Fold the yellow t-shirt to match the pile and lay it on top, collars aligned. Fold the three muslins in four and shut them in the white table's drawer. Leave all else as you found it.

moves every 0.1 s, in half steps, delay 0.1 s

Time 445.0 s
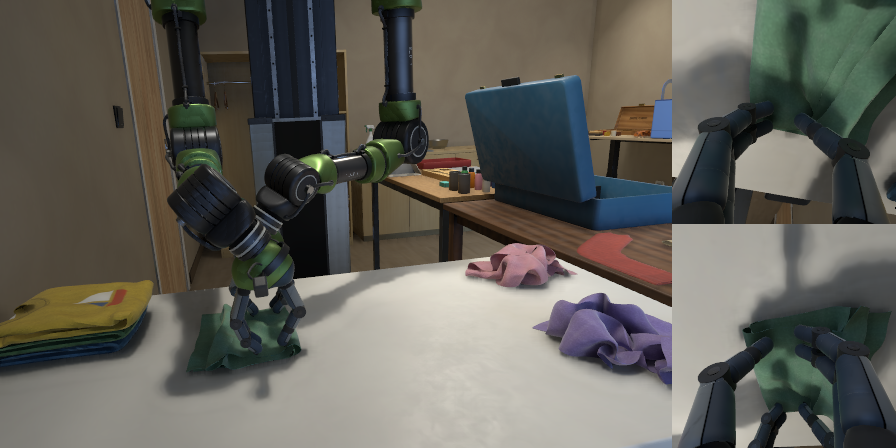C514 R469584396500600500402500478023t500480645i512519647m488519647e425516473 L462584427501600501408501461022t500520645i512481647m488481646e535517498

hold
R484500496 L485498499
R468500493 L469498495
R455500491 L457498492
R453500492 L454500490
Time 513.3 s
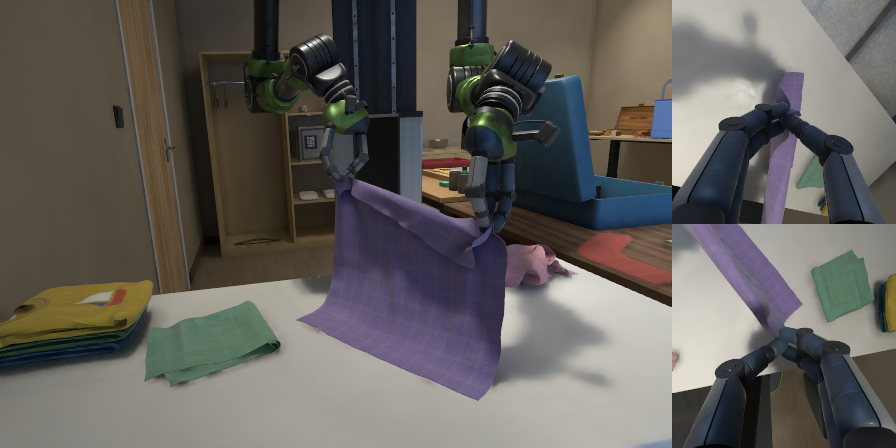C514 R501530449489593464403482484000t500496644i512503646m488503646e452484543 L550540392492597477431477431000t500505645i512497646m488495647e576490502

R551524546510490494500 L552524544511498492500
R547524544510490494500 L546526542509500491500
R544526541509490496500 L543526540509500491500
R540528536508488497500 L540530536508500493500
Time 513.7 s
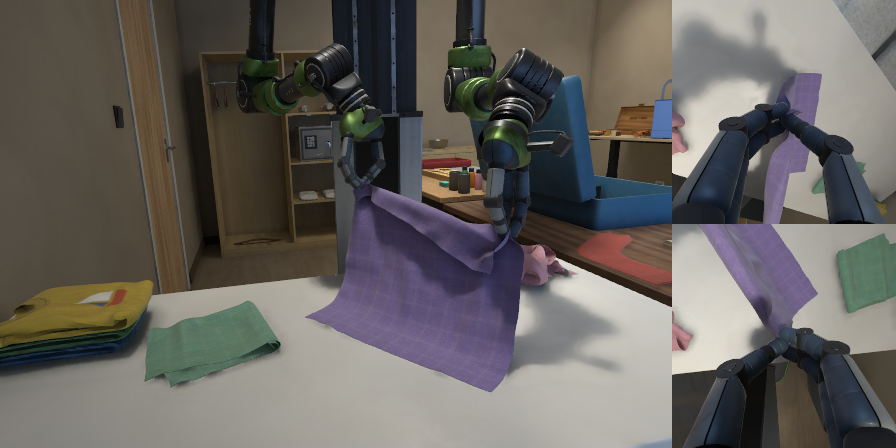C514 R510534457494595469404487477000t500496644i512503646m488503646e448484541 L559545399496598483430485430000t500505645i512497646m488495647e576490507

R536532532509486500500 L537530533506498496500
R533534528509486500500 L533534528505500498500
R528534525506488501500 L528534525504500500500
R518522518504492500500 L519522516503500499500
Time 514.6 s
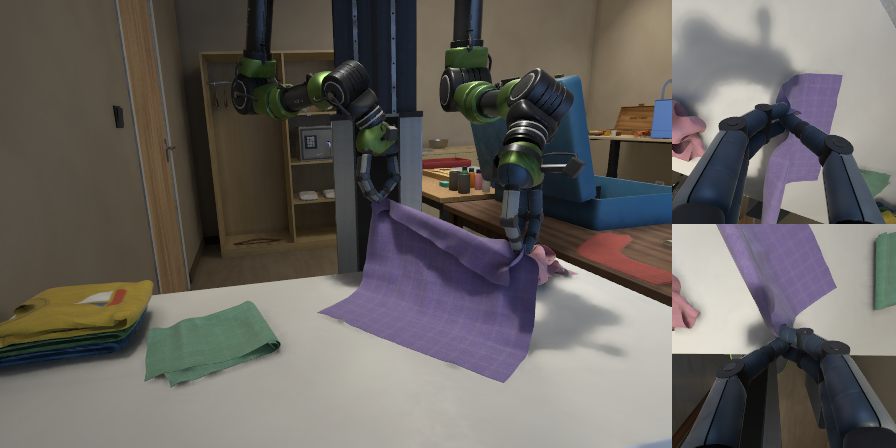C514 R518542464497597475407488466000t500497644i512503646m488503646e447485536 L568553406499599488430490429000t500505645i512497646m488495647e575489511

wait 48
R502514501502494501500 L506510501502498501500
R505528498505488503500 L513520502504494500500
R507540495507484504500 L515526501504492500500
R506542492508484502500 L513528500504492500500
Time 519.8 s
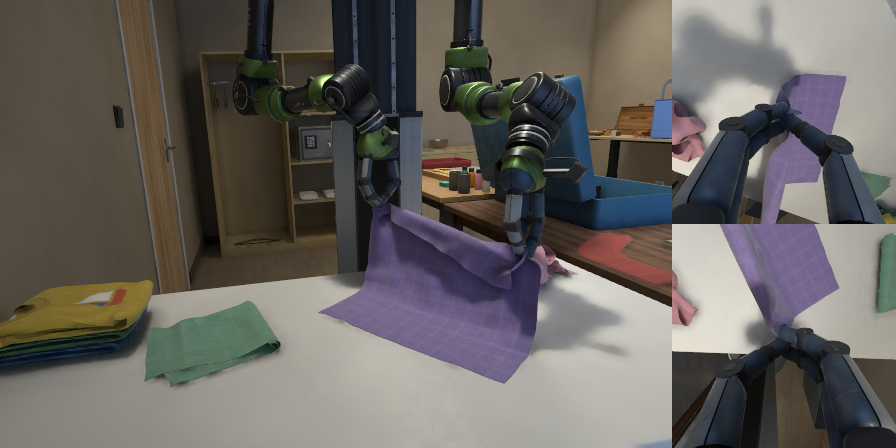C514 R519546463497597477408488462000t500497644i512503646m488503646e448485535 L569555407499599489432491428000t500505645i512497646m488495647e575489511

R502542487507484504500 L509528496504494502500
R496540482504484506500 L502528492500494504500
R487536473502482510500 L494526486497494505500
R478534464500482509500 L489526478496494507500
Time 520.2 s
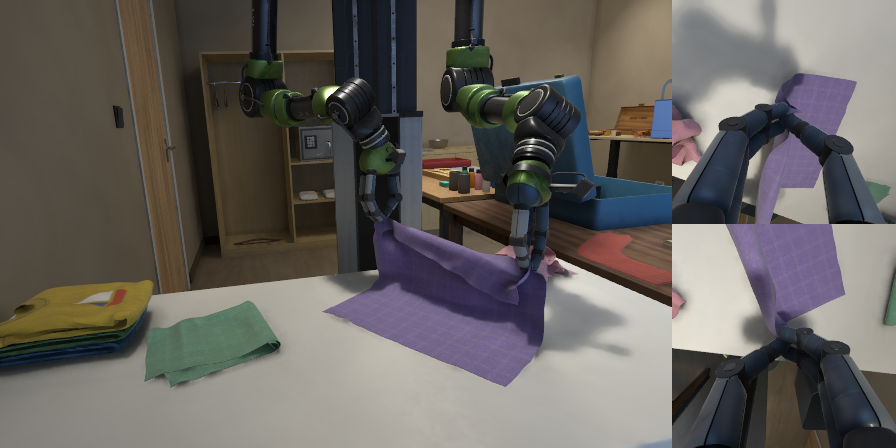C514 R519553461496598480413487452000t500497644i512503646m488503646e452487531 L570560405498600491435491425000t500505645i512497646m488495647e575489508

R474532460499482511500 L483522476494496508500
R471532460499484511500 L481518475494496508500
R469530459499484511500 L481514477494496508500
R466526460499486511500 L480510474491496509500
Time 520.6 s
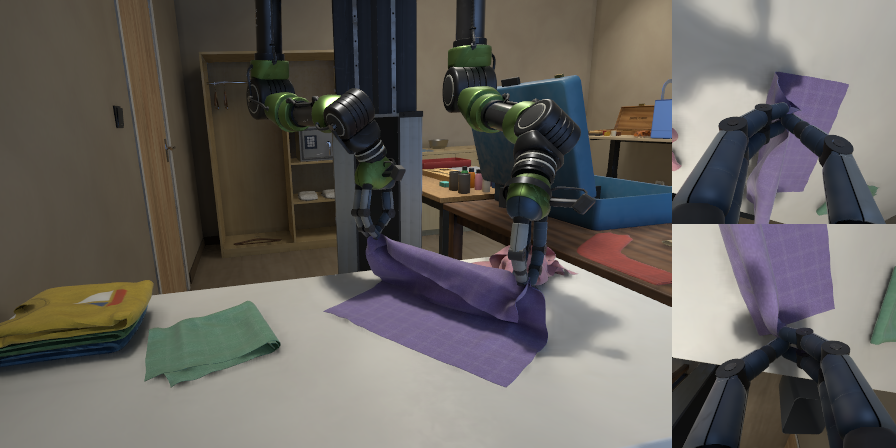C514 R514559453492598479420482443000t500497644i512503646m488503646e458488527 L567564401493599488437486423000t500505645i512497646m488495647e575490505

R465526462496486512500 L479510476491496509500
R465524462496486512500 L478510477492496507500
R465526464497486510500 L478508477494498508500
R467524463499486511500 L478508477494498508500
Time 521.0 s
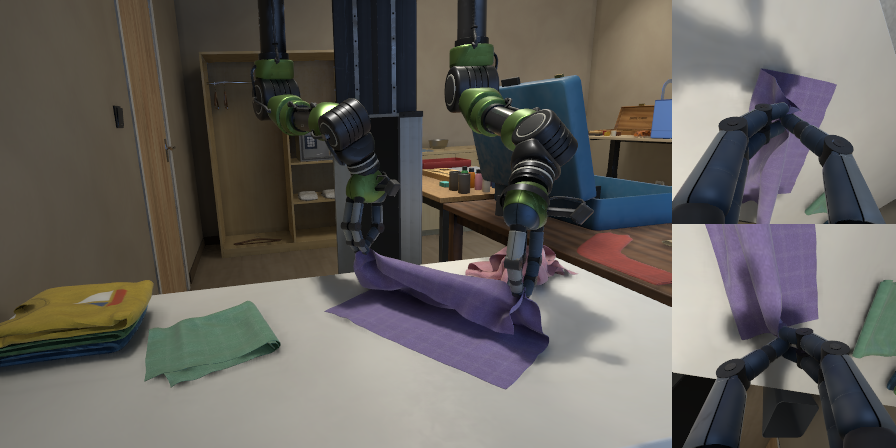C514 R508564446488597477427476436000t500497644i512503646m488503646e461489523 L563567396489598483440480423000t500505645i512496646m488495647e576490502

R466524465500488509500 L480508478495500506500
R468524466500488509500 L480508481493500505500
R469524468500490509500 L480506481495500506500
R472522472500490509500 L481506484495500506500
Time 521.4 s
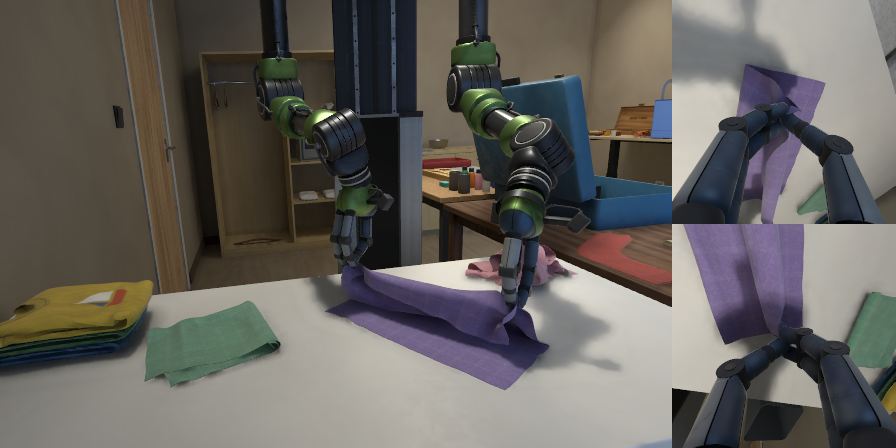C514 R502569439485596476433472431000t500497643i512503646m488503646e464490518 L560568391485597479441474423000t500505645i512496646m488495647e576490498

R474520476501490507500 L483506485495500504500
R476516477500490504500 L484506487496500503500
R483510485500494504500 L489502490496500503500
hold
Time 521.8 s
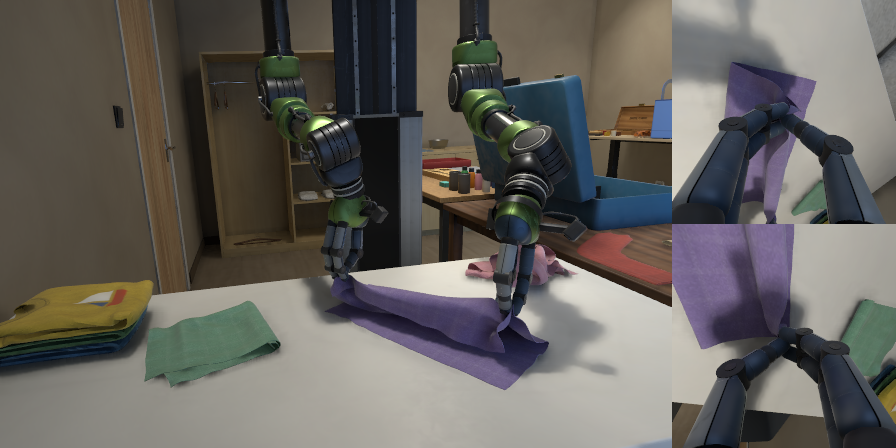C514 R498573434482595475439470427000t500497643i512503646m488503646e467490513 L557569388482596477442471424000t500505645i512496646m488495647e576489495

hold
R501500503
hold
hold
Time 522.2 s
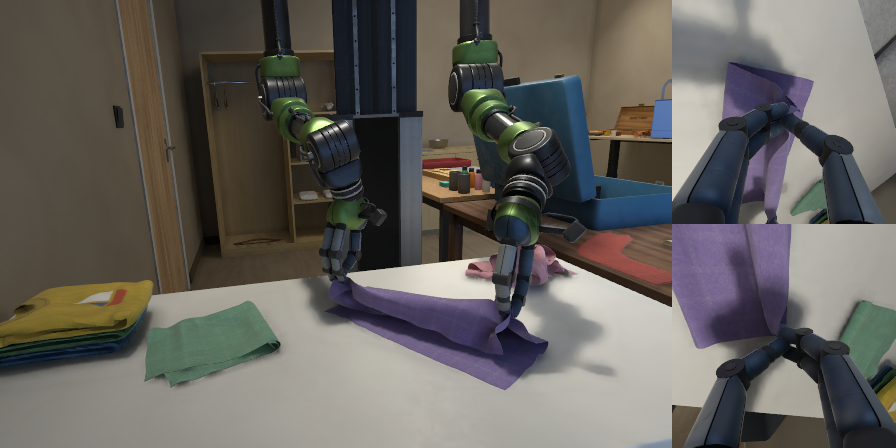C514 R497573434481595475439469427000t500497643i512503646m488503646e467490512 L556570388482595476442470424000t500505645i512496646m488495647e576489495

hold
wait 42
R501496503 L501496503
R507482508500506496500 L505488503504502497500
R514468512499510493500 L509480505505502496500
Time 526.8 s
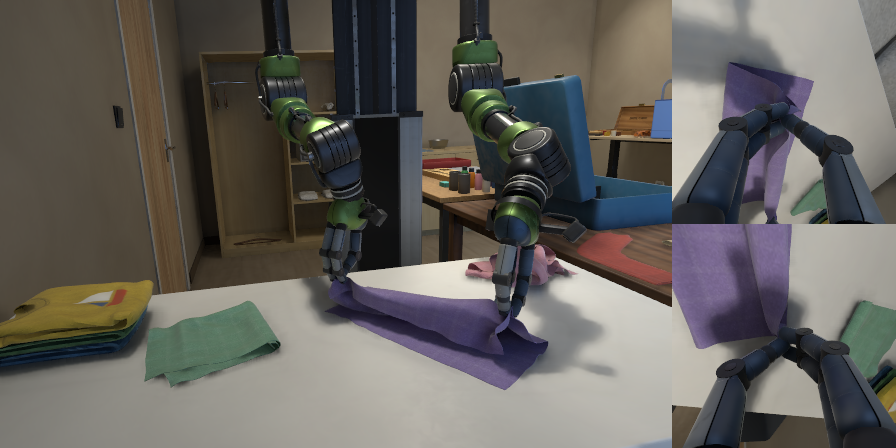C514 R497573433481595475439469427000t500497643i512503646m488503646e467490512 L556569388482595476442470424000t500505645i512496646m488495647e576489495

R522456518498516490500 L512474506505504494500
R526454520498518490500 L516472508506504492500
R529454526499520488500 L520474510507504490500
R532454525499520488500 L521476511507504490500
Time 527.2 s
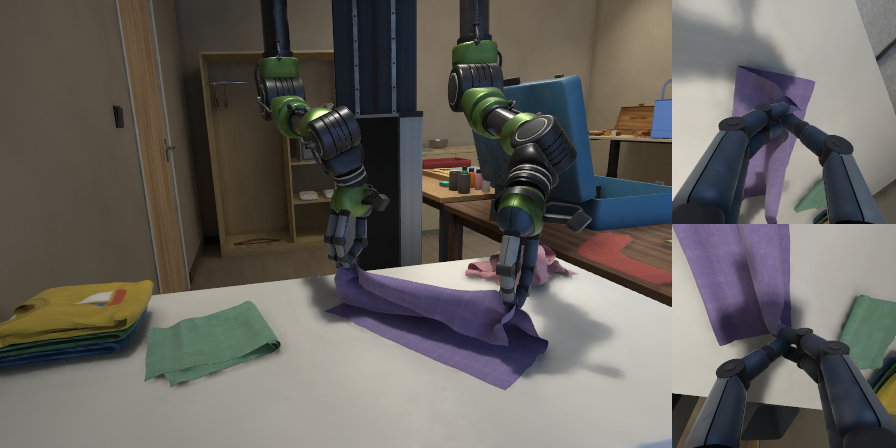C514 R501566436484596476432472432000t500497643i512503646m488503646e465490516 L558566389484597480439475425000t500505645i512496646m488495647e576490496

R535458529499518488500 L523478512506504492500
R540460532499518488500 L524480515505502494500
R544462536498516490500 L527484518505502496500
R549460541498514490500 L528486521505502496500
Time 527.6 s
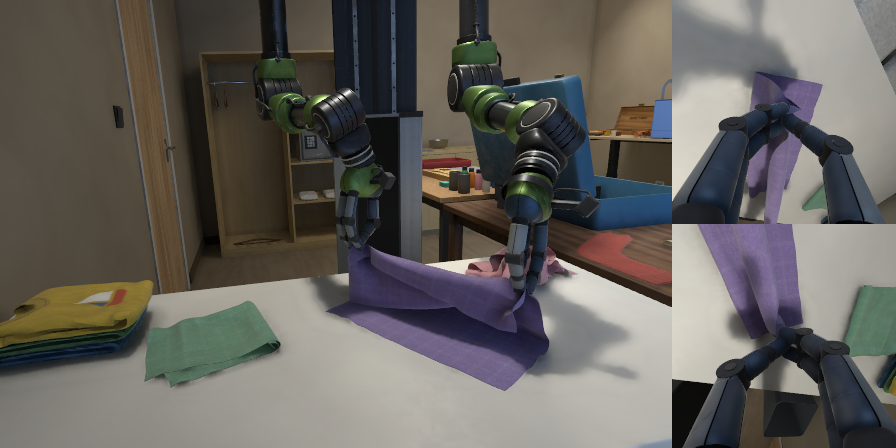C514 R507559441488597477423477441000t500497643i512503646m488503646e463489520 L563562391489598484437481425000t500505645i512496646m488495647e576490497

R551464546499512493500 L530488524
R551470549499510493500 L532490525502502496500
R552480547499508493500 L532494525
R552492547500504496500 L532500525
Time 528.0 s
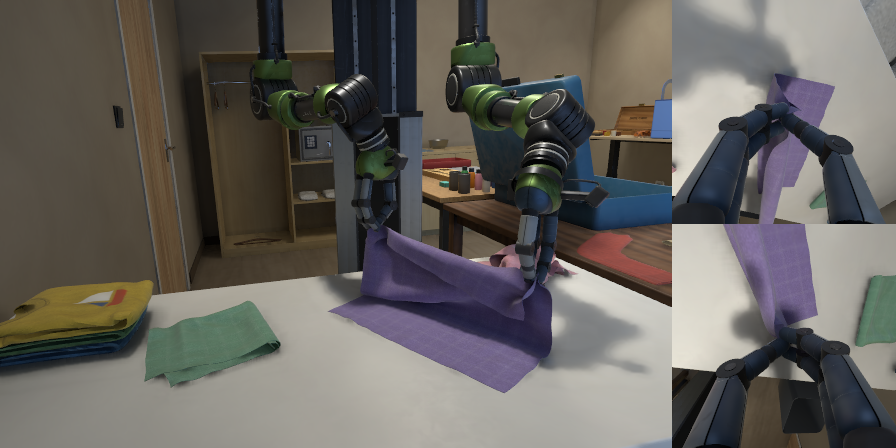C514 R516552448491597477417480448000t500497644i512503646m488503646e460489524 L568560395491599486435484425000t500505645i512497646m488495647e576490500

R552510547502498501500 L531512527499500502500
R551526546503494504500 L530522529498500504500
R549540545502490505500 L530532529497500505500
R546548546502490505500 L530538529497500505500
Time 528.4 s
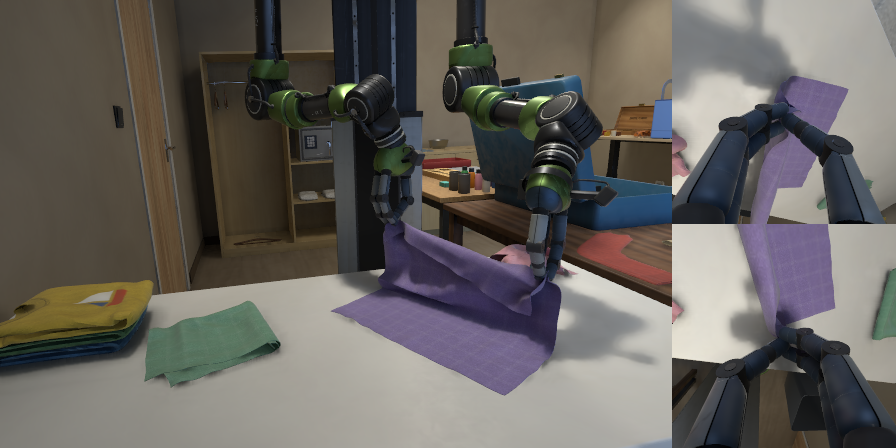C514 R526553456491597478417480448000t500497644i512503646m488503646e458489523 L574561399490599486435483426000t500505645i512497646m488495647e575490503

R544552545503488508500 L530540529497500505500
R543550542503488508500 L530538529497500505500
R542548541503486508500 L530536529495500504500
R540548541503486508500 L527534530495500504500
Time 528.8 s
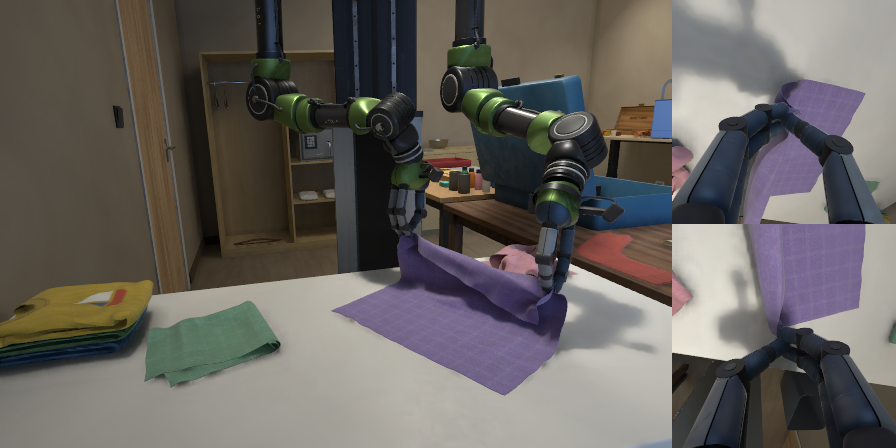C514 R534562464487597478422477442000t500497643i512503646m488503646e460489519 L579569404487598484436479426000t500505645i512497646m488495647e575490504

R536548539503486508500 L527534530497500505500
R535546536503488508500 L527532527496500507500
R534544535503488508500 L527530527
R534542535503490508500 L525528526495500504500
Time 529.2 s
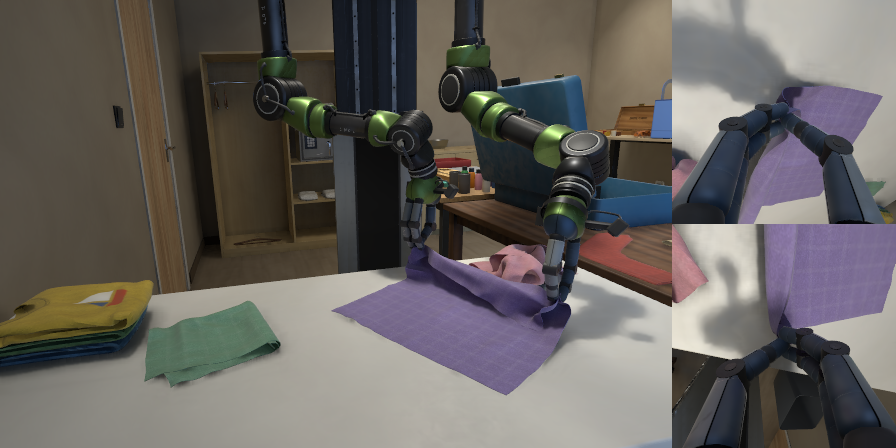C514 R541571471484596478428473436000t500497643i512503646m488503646e466490514 L584575409483597482436475427000t500505645i512496646m488495647e574490504

R532540534503492508500 L523526525497500505500
R530538533504492506500 L522524523497500505500
R529536531502494505500 L522522523498500504500
R527532527502494505500 L519520521496500503500
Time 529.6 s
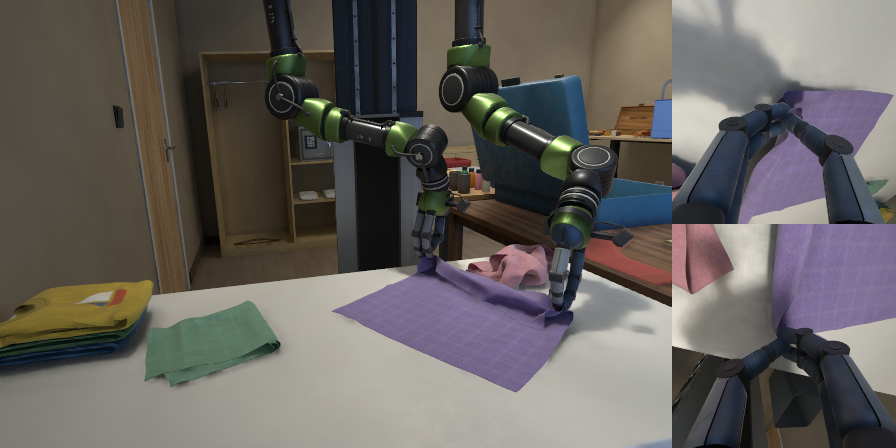C514 R547579476480595478434470431000t500497643i512503646m488503646e474489511 L589580413480596480437471428000t500505645i512496646m488495647e575490503

R517520520 L512514515
hold
hold
hold
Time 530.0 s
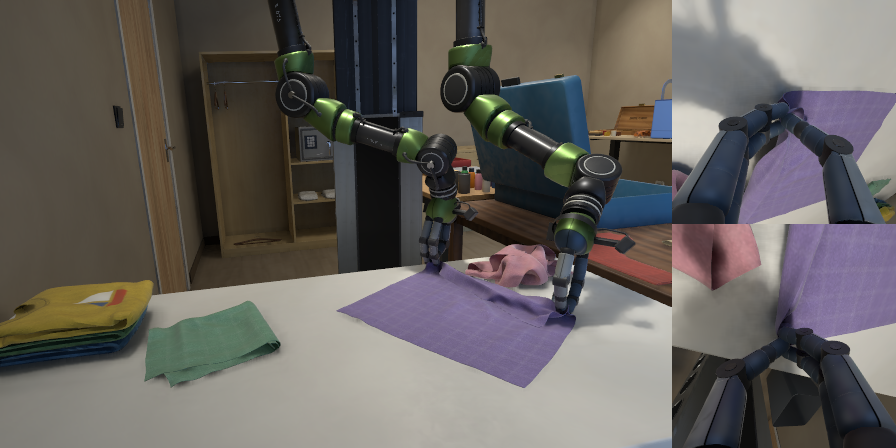C514 R551583480477595478436469429000t500498643i512503646m488503646e479489509 L591583416478595478438469428000t500505645i512496646m488495647e575490502

hold
hold
Rt500519489i500484492m500483491 Lt500478487i500517491m500519490
Rt500509494i500493495m500492495 Lt500488493i500508495m500510494
Rt500491500i500509500m500508499 Lt500505499i500492499m500494499
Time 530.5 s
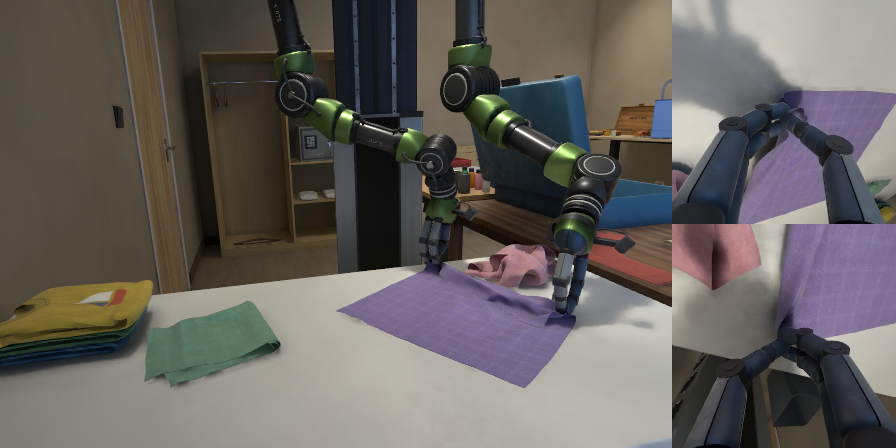C514 R551583480478595479436469429000t500498643i512503646m488503646e479489509 L591583416478595478438470428000t500505645i512496646m488495647e575490502

Rt500483501i500513500m500516500 Lt500516501i500487500m500484500
Rt500479503i500517502m500519502 Lt500519502i500484501m500483500
Ri500514501 Li500486501m500487500
Rt500493501i500508501 Lt500506500i500492500m500495500
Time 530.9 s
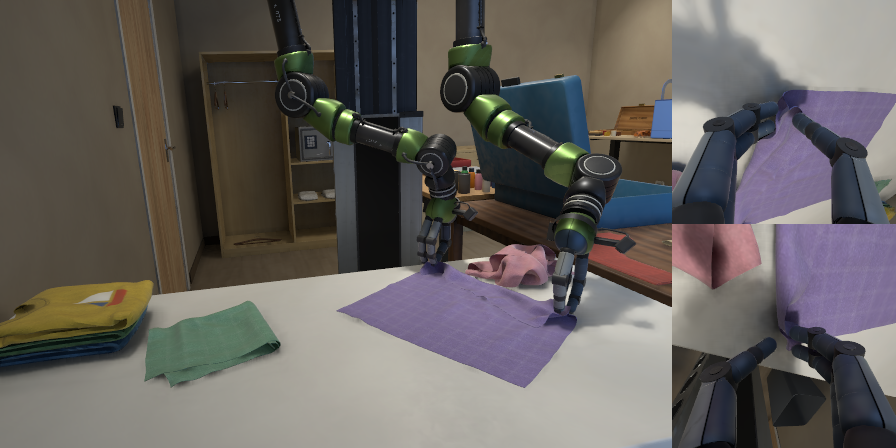C514 R550583480478595479436469429020t500480645i512517646m488518646e479489509 L591583416478595478438470428022t500521646i512483646m488480647e575490502

Rt500499500i500503500m500502500 Lt500501500i500497500
hold
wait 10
R502476505503500495500t500499500i500501500m500501500 L504474506504502497500t500501500i500499500m500499500
R506454510506502492500 L508450511508504493500
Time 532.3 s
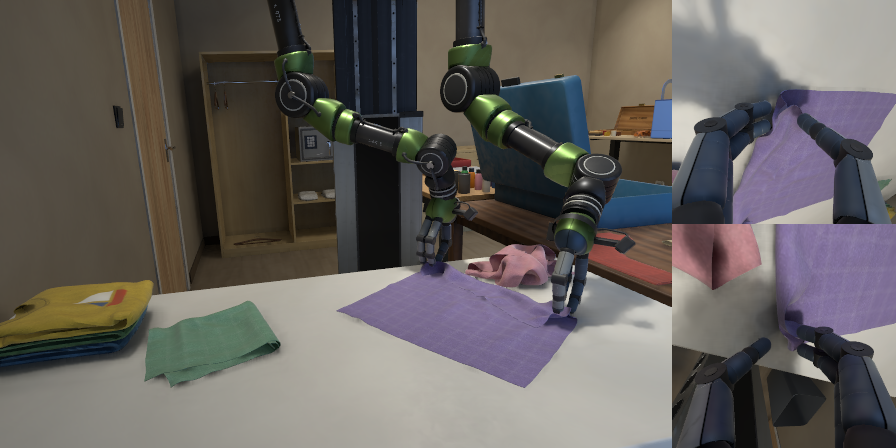C514 R551583480478595479436469429028t500477645i512522647m488522647e479489509 L591583416478595478438470428029t500524646i512478646m488478646e575490502

R506444510511502488500m500501500 L508440511511506488500
R500452504511504488500 L504448506512506486500
R487468486511504488500 L498466495511506488500
R474482467511504488500 L492480485511506488500
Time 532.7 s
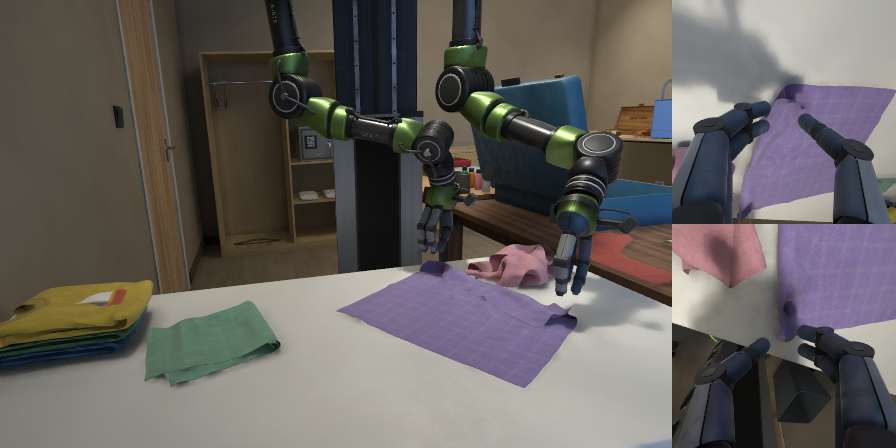C514 R552575481484597484434477429030t500476645i512523647m488523647e474489511 L593574417484597484434477428031t500524646i512477646m488477647e573490506

R460490442511504488500 L486490470510506489500
R449496429510504489500 L482494461510504489500
R445500427510504489500 L480500460510504489500
R447506437507504490500 L478504464510504489500
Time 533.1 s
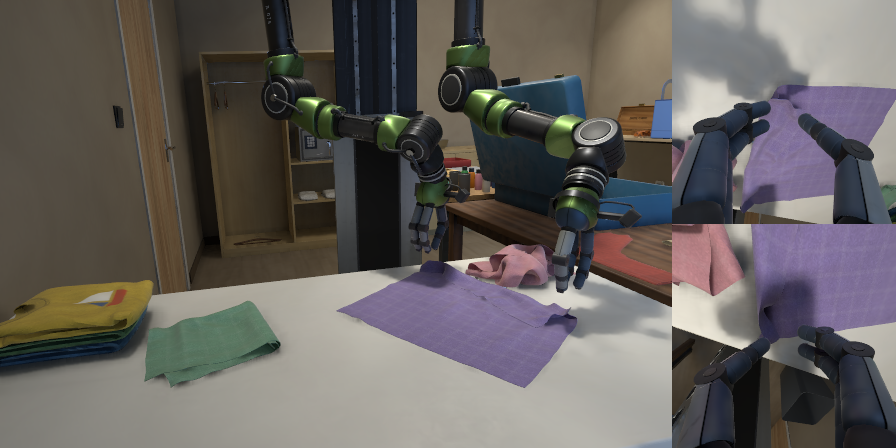C514 R546572472491599491430488429030t500476645i512523647m488523647e470490511 L591572413490599491430487430031t500524646i512477646m488477647e575490504

R452516449507502490500 L474514471510504489500
R455526457506502492500 L474524476507502490500
R460532464506502492500 L473532477506502492500
R464534468505502494500 L476534481505502494500
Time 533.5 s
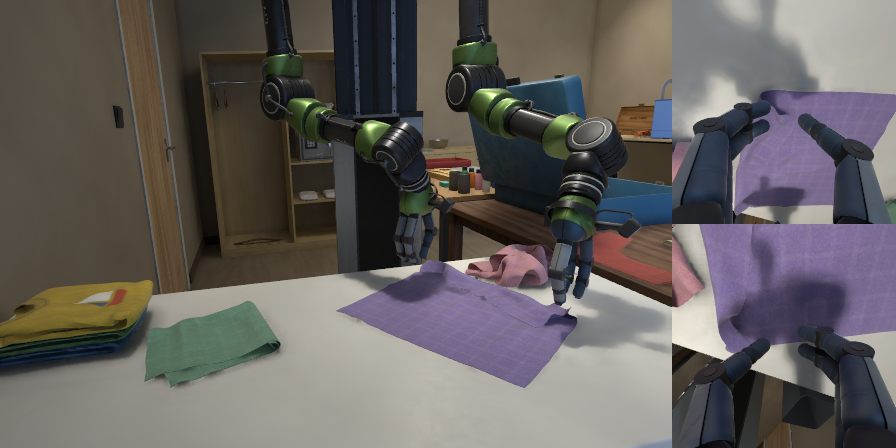C514 R537575462497600497429496430030t500476645i512523647m488523647e470490510 L587575407497600498428496431031t500524646i512477646m488477647e577490497

R476524481 L482522486
L491510495501500498500
R496502500
hold
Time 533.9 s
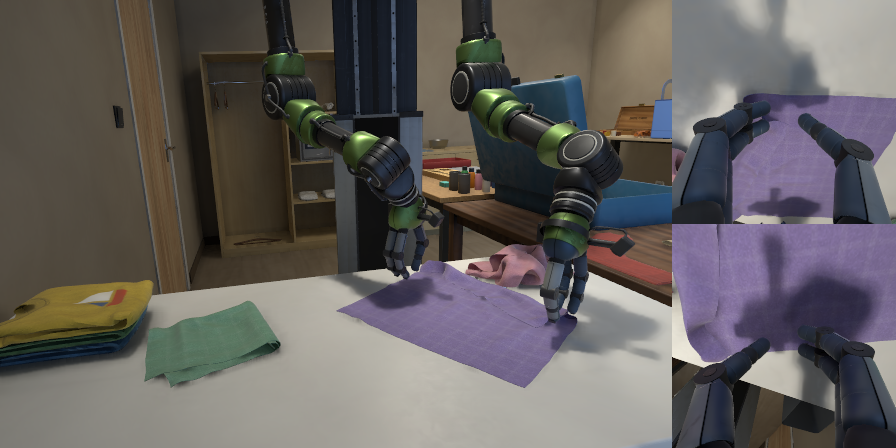C514 R533580458500600500428500431030t500476645i512523647m488523647e471489508 L584579404500600501428500431031t500524646i512477646m488477647e578489493

hold
R498506504 L496506500500502500500t500497500i500503500m500503500
R498512504 L493512496500504500500t500495498i500503499m500503499
R499516502 L493518496498506499500t500497500i500503500m500503500
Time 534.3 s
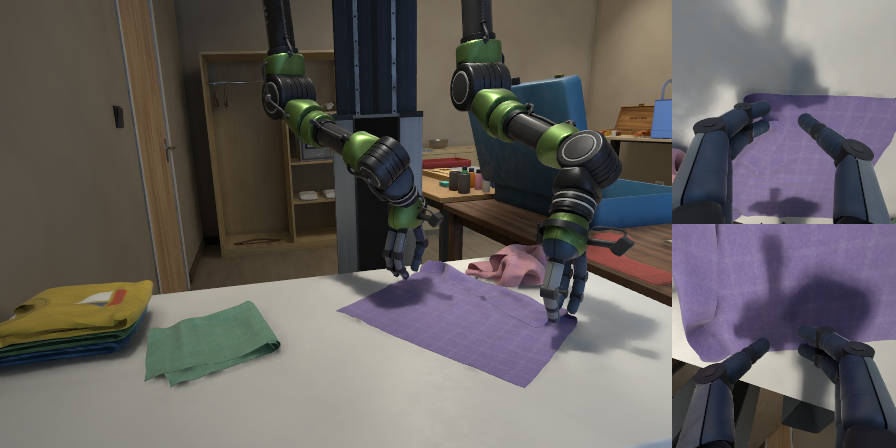C514 R532580458500600499428500431030t500476645i512523647m488523647e471489508 L584580404500600500428500431030t500524646i512478646m488477647e578489493

R499518502500502500500 L495518497t500495499i500503500m500503500
R499518502 L499518502t500500501i500500501m500501501
R498518504 L500516504
R498512504500500500500 L502510505
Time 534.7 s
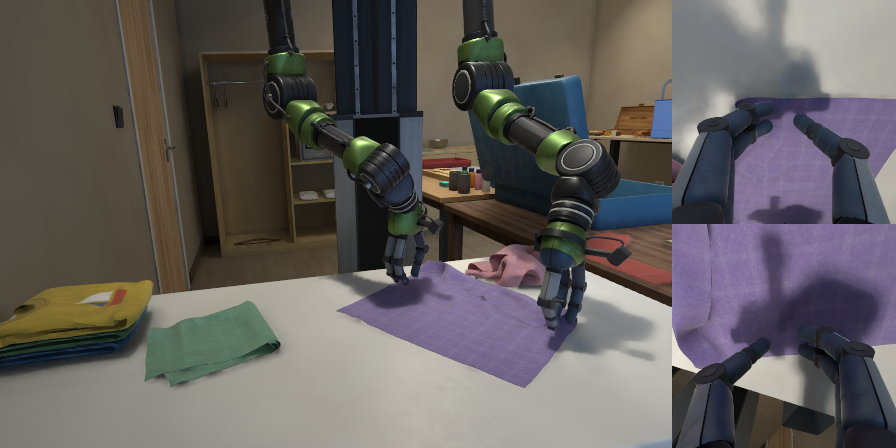C514 R532583458500600500428500431030t500476645i512523647m488523647e472489507 L583583403500600500426500433022t500519645i512481646m488481647e578489491

Lt500501500
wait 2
R499500502
R499502502 L499502502
R501504503 L499504502
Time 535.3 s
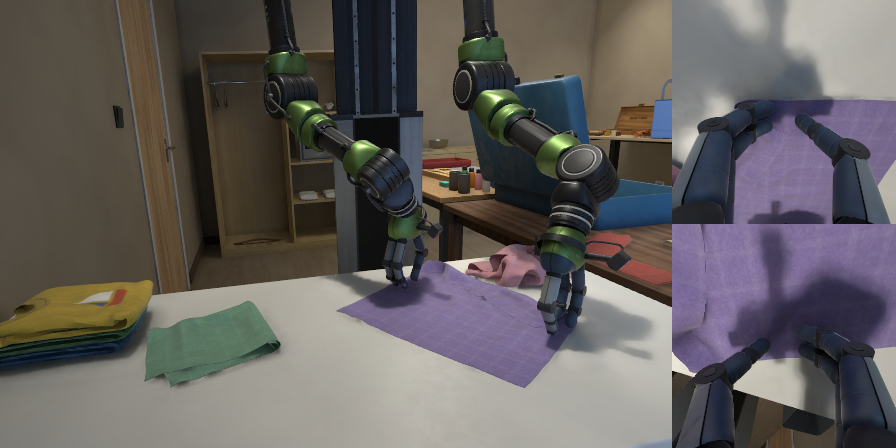C514 R532585458500600500427500431030t500476645i512523647m488523647e472489506 L584585403500600500426500433024t500521646i512480647m488480647e578489490

R501504503 L499504502
R499506502 L499504502
R499506502 L499504502
R499506502 L499504502
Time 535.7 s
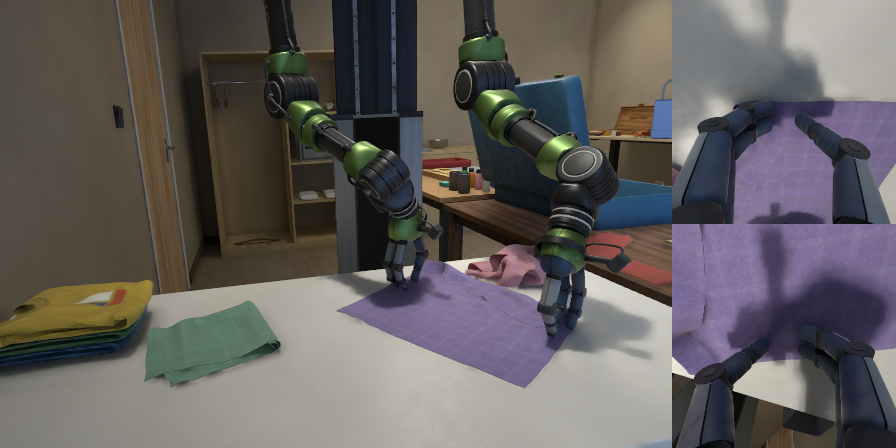C514 R532586458500600500428500431030t500476645i512523647m488523647e473489506 L584586403500600500426500433024t500521646i512480647m488480647e579489490

hold
L498502504
hold
hold
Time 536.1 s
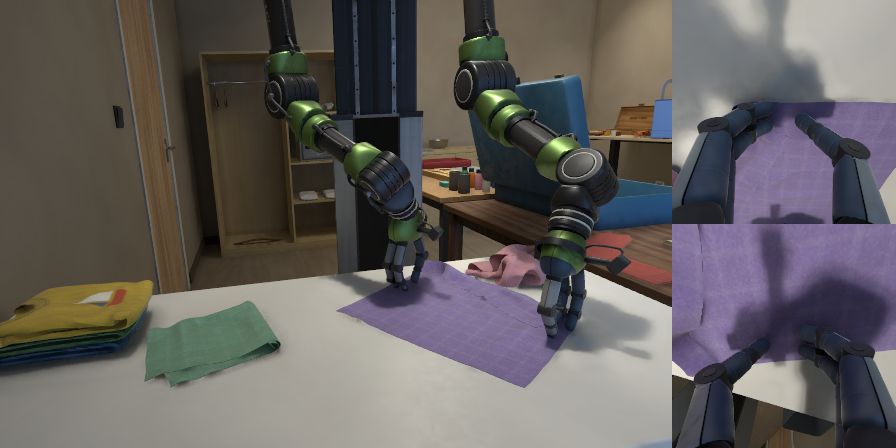C514 R533586458500600500428500431030t500476645i512523647m488523647e473489506 L584586403500600500426500433024t500521646i512480647m488480647e579489489

Rt500504500i500495500m500495500 Lt500495500i500506500m500506500
hold
R499504502t500504500i500495500m500495500 L499504502t500495500m500506500
Rt500504500i500495500m500495500 Lt500495500i500506500m500506500
Rt500504500i500495500m500496500 Lt500495500i500505500m500505500
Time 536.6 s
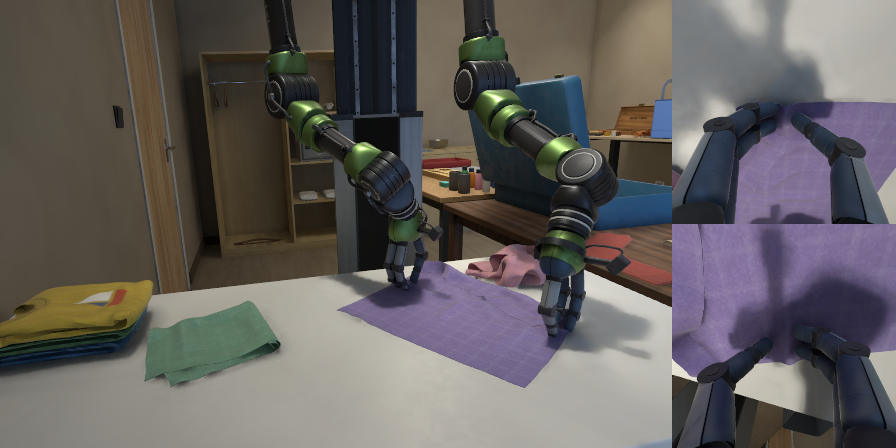C514 R533586458500600500428500431022t500480645i512519646m488518646e473489506 L584586403500600500426500433014t500516646i512485647m488486647e579489489

R497504501t500504500i500495500m500496500 Lt500495500i500505500m500505500
Rt500504500i500495500m500496500 Lt500495500i500505500m500505500
Rt500504500i500496500m500496500 Lt500495500i500505500m500505500
Rt500504500i500496500m500496500 Lt500495500i500505500m500505500
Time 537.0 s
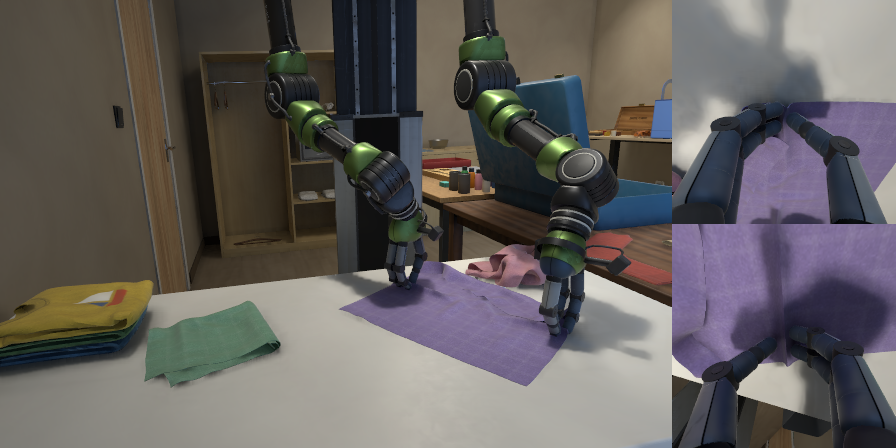C514 R533586458500600500428500431012t500484645i512513646m488514646e473489505 L584586403500600500426500433003t500511646i512491646m488491647e579489489

Rt500504500i500496500m500496500 Lt500495500i500505500m500505500
R498504504t500503501i500496501m500496501 Lt500494500i500505500m500505500
Rt500503501i500496501m500496501 Lt500499500i500506500m500506500
R498506504t500504500i500496500m500496500 Lt500489495i500509496m500509496
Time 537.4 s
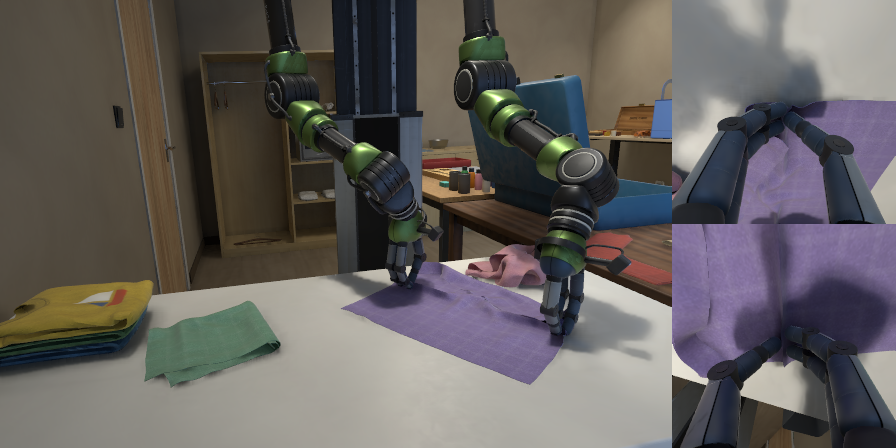C514 R533586458500600500428500431003t500489645i512509646m488509646e473489505 L584586403500600500426500433000t500508647i512495647m488494648e579489489

Rt500505500i500494500m500495500 L498504504t500479489i500516492m500517492
R498506504t500503500i500494500m500495500 L498504504t500472483i500521488m500521488
Rt500499500i500499500m500495500 Lt500473484i500520489
R498506504t500507498i500495498m500495498
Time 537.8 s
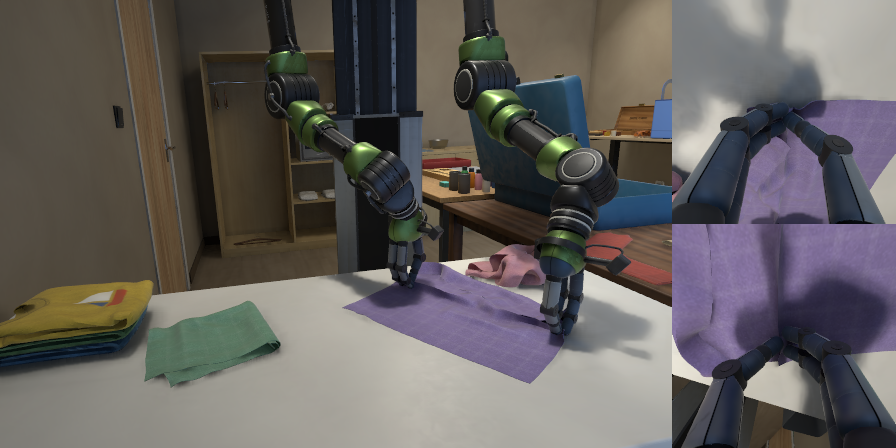C514 R533586458500600500428500431000t500491646i512506647m488505647e473489506 L584586403500600500426500433000t500507646i512497647m488496647e579489489

R498504504t500516492i500488494m500489494
Rt500524487i500481491m500483491 L500504504
Rt500525485i500480489m500481489
Rt500524486m500482490
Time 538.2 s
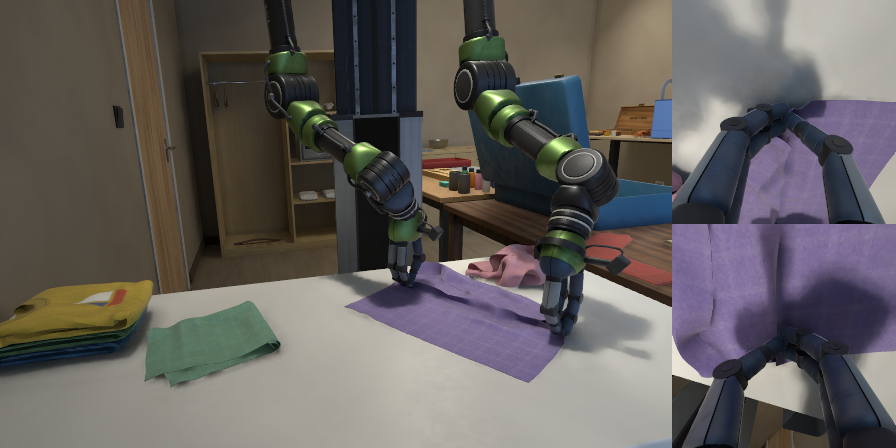C514 R533586458500600500428500431000t500493645i512503646m488503646e473489506 L584586403500600500426500433000t500506646i512497647m488496647e579489489

R499504502i500482490
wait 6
R499506502
hold
R498504504
L499506502
hold
L498504504
hold
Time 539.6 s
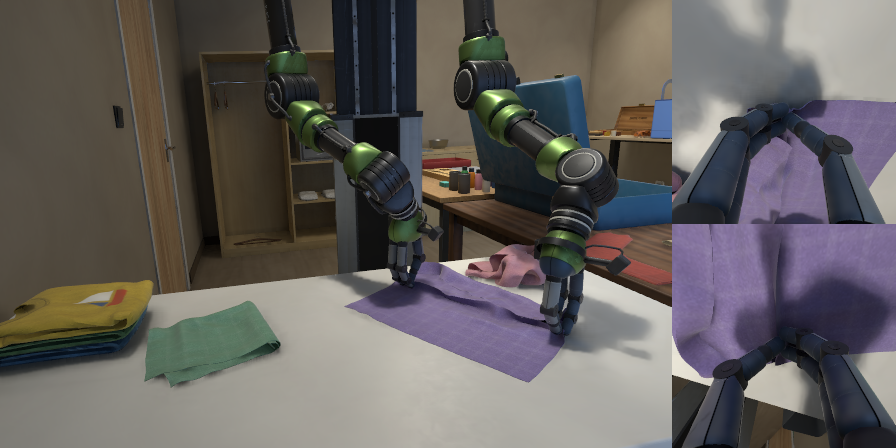C514 R533586458500600500428500431000t500493645i512503646m488503646e473489505 L584586403500600500426500433000t500506646i512497647m488496647e579489489

hold
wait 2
R499492502 L500490504
R499478502 L500476504
R499466502 L499466502500498500500
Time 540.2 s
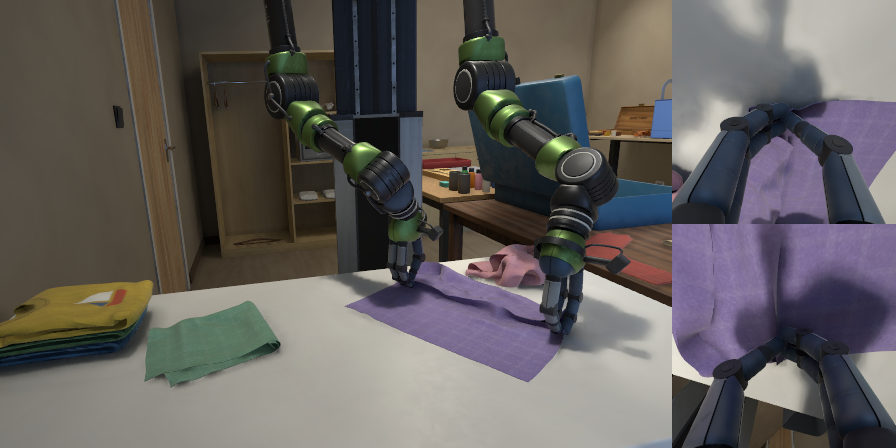C514 R532586458500600500428500431000t500493645i512503646m488503646e473489506 L584585404500600500426500433000t500506646i512497647m488496647e579489489

R498460504 L499460502
R498460504 L499460502500498500500
R499460502 L498460504
R499462502 L499460502500498500500
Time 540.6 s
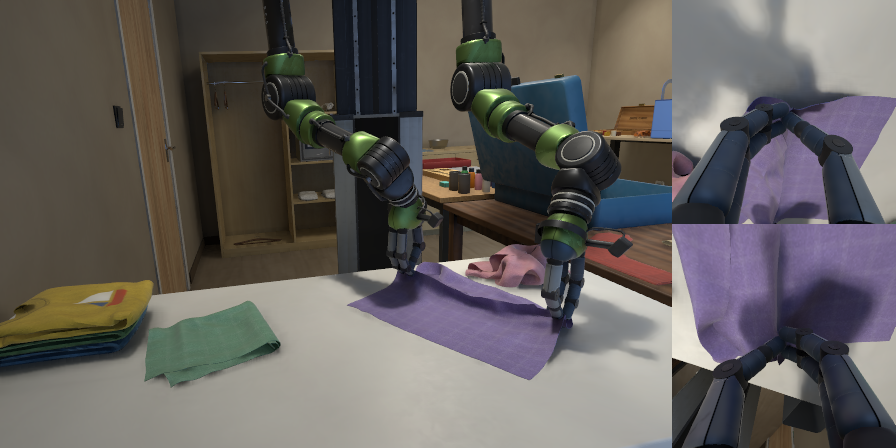C514 R532579458500600500428500431000t500493645i512503646m488503646e471489508 L584579404500600500427500432000t500506646i512497647m488496647e578489493

R497464501 L500464500500498500500
R497476501 L500474500
hold
hold
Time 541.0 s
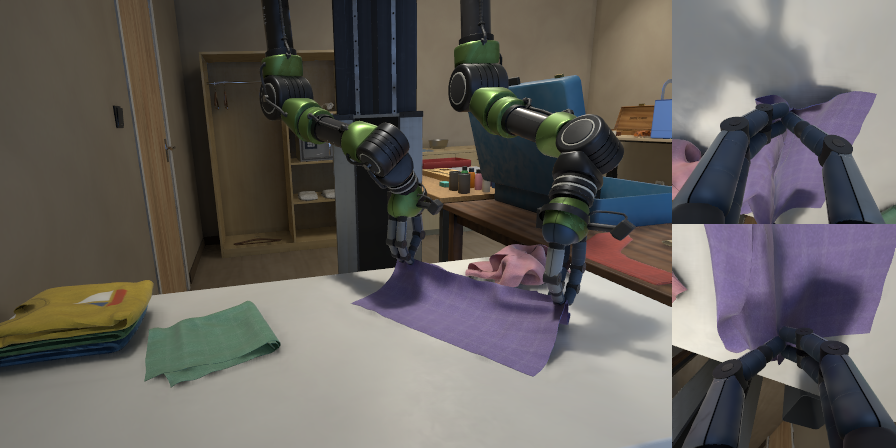C514 R532573458500600500427500431000t500493645i512503646m488503646e469490510 L584573403500600500427500431000t500506646i512497647m488496647e577489495

hold
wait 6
R497484505 L497484505
R496468507497502501500 L496468507
R493454510493502501500 L494456512497498501500
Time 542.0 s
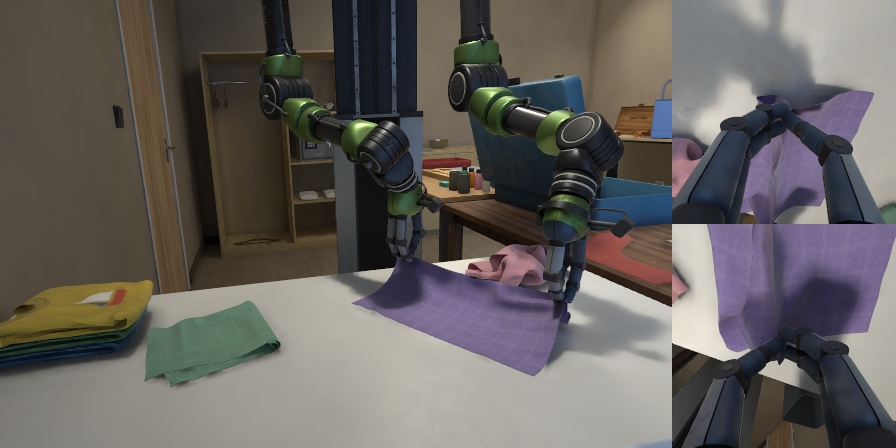C514 R532572458500600500428500431000t500493645i512503646m488503646e469490511 L583572404500600500427500431000t500506646i512497647m488496647e577490496

R491450513493504501500 L493450514496498500500
R489448517493504501500 L491448518
R488446519493504501500 L491446518496500500500
R488444519491504500500 L490446520
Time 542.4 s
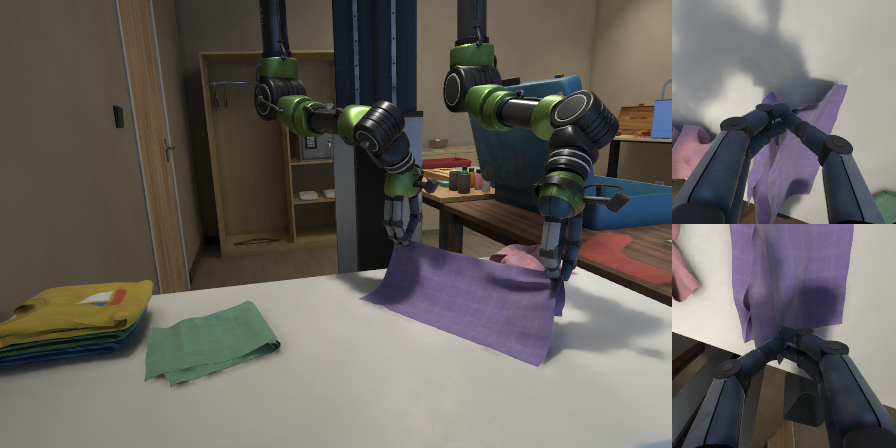C514 R531563460499600495426496433000t500493645i512503646m488503646e465490516 L582563406500600498428498431000t500506646i512497647m488496647e576490501

R489444521491506500500 L490444520496500500500
R487446525493506501500 L488444523
R486446527495508502500 L489444526497500501500
R485448529496508500500 L487448529497500501500
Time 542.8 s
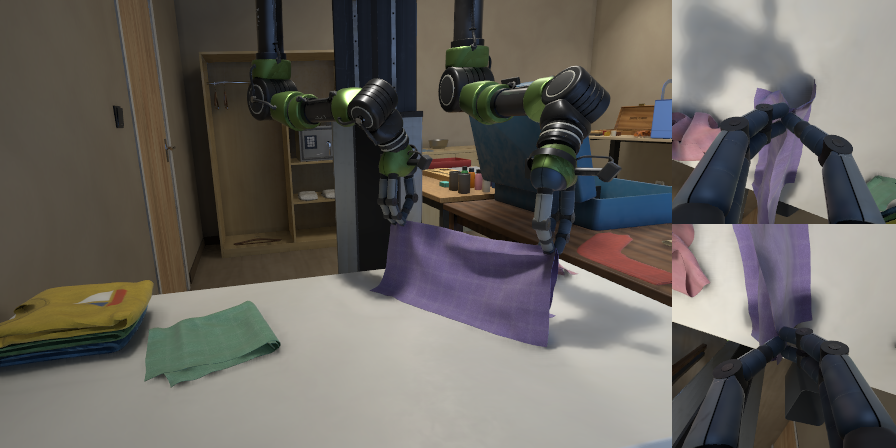C514 R529553464499600490424493436000t500493645i512503646m488503646e460489522 L580553409500600495428497431000t500506646i512497647m488496647e574489507

R486450531496506500500 L486450531
R486454531496506500500 L486454531497500501500
R485456533496506500500 L486456531
R486460531496506500500 L487460529
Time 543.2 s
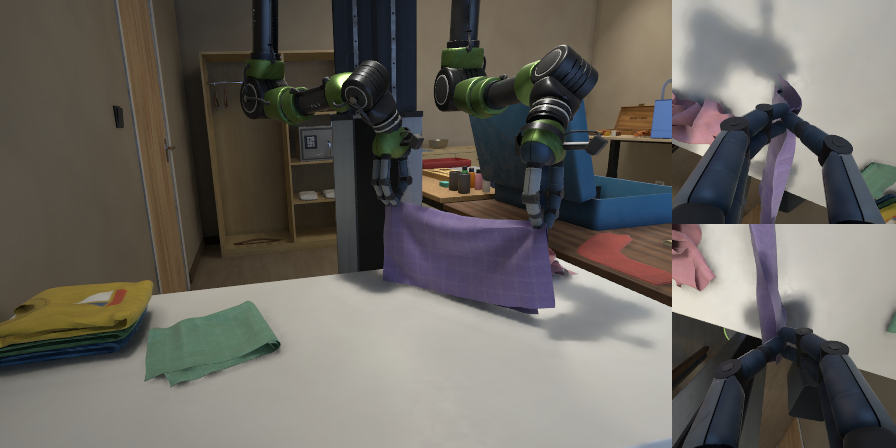C514 R526544469498599488421491439000t500493645i512503646m488503646e454488527 L578544415499600494428495431000t500506646i512497647m488496647e573489514

R487466529496506500500 L488466528
R492478521 L493476519
L495488511
hold
